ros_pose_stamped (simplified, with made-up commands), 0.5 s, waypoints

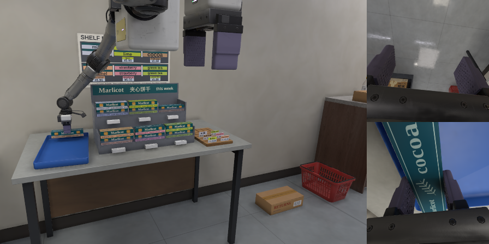R 330 -630 73, 0 -1 -100, 2 100 -1, 45. L 48 622 525, 0 0 -100, 0 -100 0, 94. Base. Camera 245 996 529, -37 -89 -25, -92 38 3
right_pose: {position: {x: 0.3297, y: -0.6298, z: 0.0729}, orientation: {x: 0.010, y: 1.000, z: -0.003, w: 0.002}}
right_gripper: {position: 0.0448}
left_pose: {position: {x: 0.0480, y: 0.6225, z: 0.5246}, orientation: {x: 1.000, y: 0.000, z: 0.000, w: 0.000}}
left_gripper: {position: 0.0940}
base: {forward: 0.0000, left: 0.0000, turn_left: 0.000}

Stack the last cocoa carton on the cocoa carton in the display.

right_pose: {position: {x: 0.3102, y: -0.5016, z: 0.1718}, orientation: {x: 0.009, y: 1.000, z: -0.001, w: 0.001}}
right_gripper: {position: 0.0388}
left_pose: {position: {x: 0.0482, y: 0.6225, z: 0.5246}, orientation: {x: 1.000, y: 0.000, z: 0.000, w: 0.000}}
base: {forward: -0.0002, left: 0.0000, turn_left: 0.000}
